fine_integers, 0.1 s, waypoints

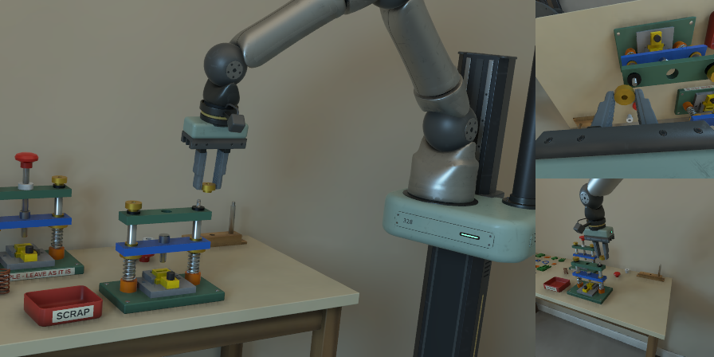R 552 -246 1012, -8 -15 -98, 92 -40 -1, 29. Base. Camera 1640 654 1304, -80 -56 -19, -59 80 9
55215,-24646,101250,25479,16689,-2290,2875,0,0,0

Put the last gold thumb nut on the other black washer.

56723,-25036,100750,25013,17156,-2153,61,-23,-35,7
